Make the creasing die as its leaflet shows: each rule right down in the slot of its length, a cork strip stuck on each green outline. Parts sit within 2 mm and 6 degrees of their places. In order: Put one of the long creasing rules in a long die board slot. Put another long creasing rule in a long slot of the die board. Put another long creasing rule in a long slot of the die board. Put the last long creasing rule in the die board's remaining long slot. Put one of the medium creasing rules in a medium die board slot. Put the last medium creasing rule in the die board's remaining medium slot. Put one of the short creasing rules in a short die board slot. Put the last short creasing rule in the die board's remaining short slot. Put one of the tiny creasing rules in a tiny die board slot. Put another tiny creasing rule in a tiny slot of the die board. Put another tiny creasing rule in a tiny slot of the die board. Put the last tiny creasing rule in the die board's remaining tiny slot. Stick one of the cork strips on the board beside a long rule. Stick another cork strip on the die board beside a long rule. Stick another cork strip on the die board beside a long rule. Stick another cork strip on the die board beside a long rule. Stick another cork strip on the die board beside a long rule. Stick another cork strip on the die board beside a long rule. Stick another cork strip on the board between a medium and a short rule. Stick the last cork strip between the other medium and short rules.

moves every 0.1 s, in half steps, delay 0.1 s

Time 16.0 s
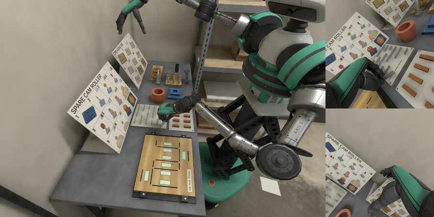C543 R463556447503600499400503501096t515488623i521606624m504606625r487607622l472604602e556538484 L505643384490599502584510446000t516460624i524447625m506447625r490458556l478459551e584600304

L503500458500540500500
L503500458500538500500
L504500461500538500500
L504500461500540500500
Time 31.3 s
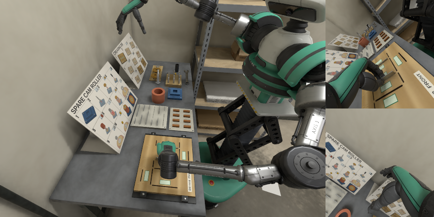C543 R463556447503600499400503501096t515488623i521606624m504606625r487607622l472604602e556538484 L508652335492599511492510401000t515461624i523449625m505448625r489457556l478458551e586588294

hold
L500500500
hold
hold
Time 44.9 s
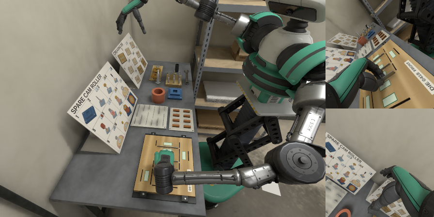C543 R463556447503600499400503501096t515488623i521606624m504606625r487607622l472604602e556538484 L507653325497599511490510401000t515461624i523448625m506449625r490457556l478458551e582587296

hold
Lt501492497i499504498m500504498
Lt499500500i500501500m500501500
Lt500501500i500499500m500499500
Lt500501500i500498500m500498500
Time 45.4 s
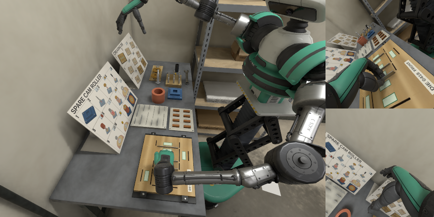C543 R463556447503600499400503501096t515488623i521606624m504606625r487607622l472604602e556538484 L507653325497599511490510401000t515462624i524448625m506448625r490457556l478458551e582587296

Lt500501500i500498500m500498500
L500496500t500502500i500497500m500497500
L499488502t500503500i500494500m500494500r500501502l500501501
L500476504r500503503l501503503
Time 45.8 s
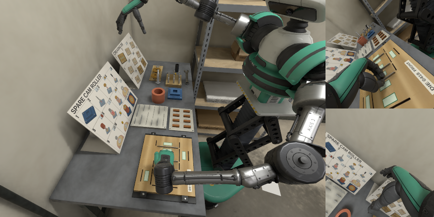C543 R463556447503600499400503501096t515488623i521606624m504606625r487607622l472604602e556538484 L507653325497599511490510401004t515464624i524445625m506445625r490458556l478458551e582587296

L495462518498496499500m500496500r500502506l500501504
L491456535498492499500l500501503
L484466563500482500500t500501500r500500503l501501505e501488492
L480482578502472501500r500500502
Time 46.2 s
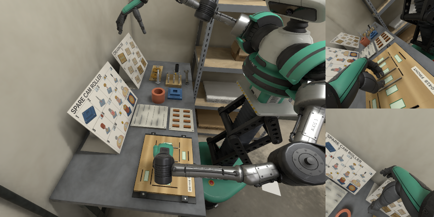C543 R463556447503600499400503501096t515488623i521606624m504606625r487607622l472604602e556538484 L506646330497599510494509401011t515466624i524440625m506440625r490460562l478460555e583585295

L478494584502464501500r500500502l501500504
L479498582500460500500r500500502l500500502
L480500580500460500500r500500502
L480500578502460501500
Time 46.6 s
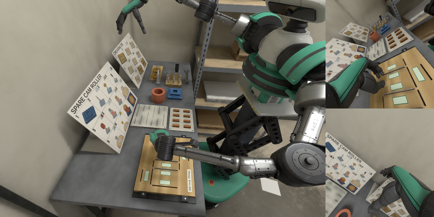C543 R463556447503600499400503501096t515488623i521606624m504606625r487607622l472604602e556538484 L501644346495600509518509402012t515466624i524440625m506440625r490460565l479461559e583585294

L480500578502458501500
L480500580499458502500
L478500579499460502500
L476500579501460503500e472500521
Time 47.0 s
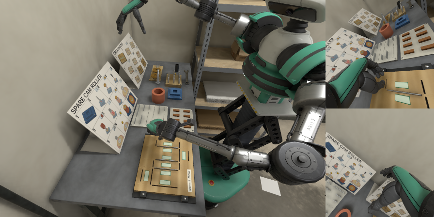C543 R463556447503600500400503501096t515488623i521606624m504606625r487607622l472604602e556538484 L497644362493600507545509411012t515466624i524440625m506440625r490460565l479461560e582586296

L472498577502458501500
L470498576500458500500
L468500576500460500500
L465498574499460502500
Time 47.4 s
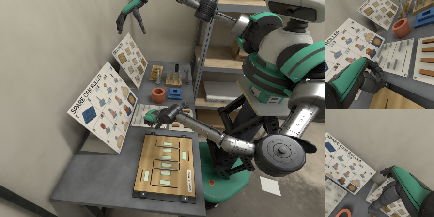C543 R463556447503600500400503501096t515488623i521606624m504606625r487607622l472604602e556538484 L491644377492600505568509427012t515467624i524440625m506440625r490460565l479461560e576587301

L462500571499460502500
L460500570499458502500
L458500569499458502500
L456500569499458502500
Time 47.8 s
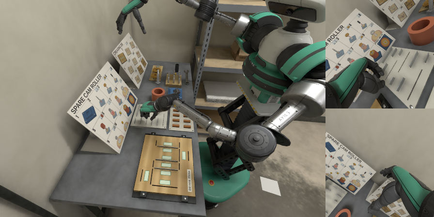C543 R463556447503600500400503501096t515488623i521606624m504606625r487607622l472604602e556538484 L483644391491600503585510449012t515467624i524440625m506440625r490460565l479461560e568592314

L454500568499458502500
L452500567497460501500
L452500569497460501500
L451502571497462501500
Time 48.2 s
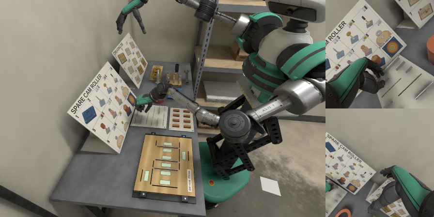C543 R463556447503600500400503501096t515488623i521606624m504606625r487607622l472604602e556538484 L474644405490600501596510474012t515467624i524440625m506440625r490460565l479461560e561595332

L458516565499472502500
L465526551499482502500
L478536528
L491534512e498494538
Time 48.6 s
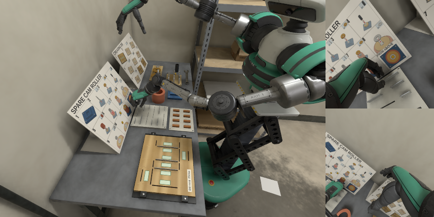C543 R463556447503600499400503501096t515488623i521606624m504606625r487607622l472604602e556538484 L467647416491600499599509491012t515467624i524440625m506440625r490460565l479461560e558593354

L497530501e500496517
L501522498e497498507
L501512498500498500500
hold
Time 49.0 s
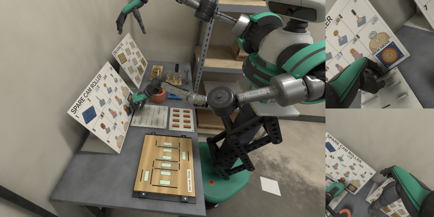C543 R463556447503600500400503501096t515488623i521606624m504606625r487607622l472604602e556538484 L465653417490600499599510492012t515467624i524440625m506440625r490460565l479461560e558592360

hold
hold
hold
L502506501498502499500t500497500i500504500m500505500
L502510501
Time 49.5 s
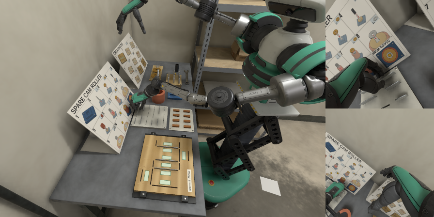C543 R463556447503600499400503501096t515488623i521606624m504606625r487607622l472604602e556538484 L465654417490600499599510493011t515466624i524440625m506440625r490460565l479461560e558592360

L500508500t500497501i500505500m500505500e497494503
Lt500497501i500505500m500505500
Lt500496500i500505500m500505500
Lt500494500i500504500
